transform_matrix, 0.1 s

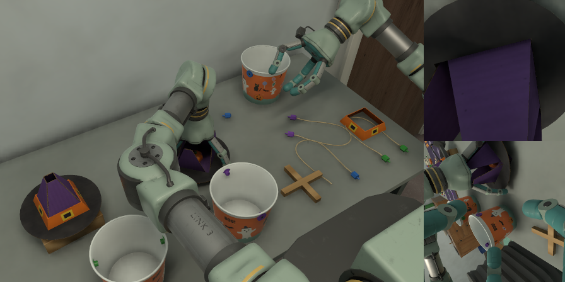R 569 -182 992, 3 79 -61, -67 -44 -60, 67, tips 0 -41 146, 36 21 147, -36 21 147. L 605 47 822, 0 0 -100, 85 -53 1, 142, tips 0 89 142, 79 -46 140, -79 -46 140. Base. Camera 2 396 1594, 58 -38 -72, -53 -85 2
right matrix: 0.745 -0.666 0.029 0.569 -0.422 -0.438 0.793 -0.182 -0.516 -0.603 -0.608 0.992; gripper: 0.067; thumb: 0.000 -0.041 0.146; index: 0.036 0.021 0.147; middle: -0.036 0.021 0.147
left matrix: 0.527 0.850 0.003 0.605 0.850 -0.527 -0.005 0.047 -0.002 0.005 -1.000 0.822; gripper: 0.142; thumb: 0.000 0.089 0.142; index: 0.079 -0.046 0.140; middle: -0.079 -0.046 0.140
base: 0.000 0.000 0.000

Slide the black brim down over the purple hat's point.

right matrix: 0.795 -0.606 0.029 0.561 -0.398 -0.485 0.779 -0.213 -0.458 -0.630 -0.627 1.014; gripper: 0.066; index: 0.035 0.021 0.147; middle: -0.036 0.020 0.147
left matrix: 0.526 0.850 0.002 0.605 0.850 -0.526 -0.001 0.047 0.000 0.002 -1.000 0.813; thumb: 0.001 0.081 0.145; index: 0.071 -0.040 0.145; middle: -0.071 -0.041 0.145
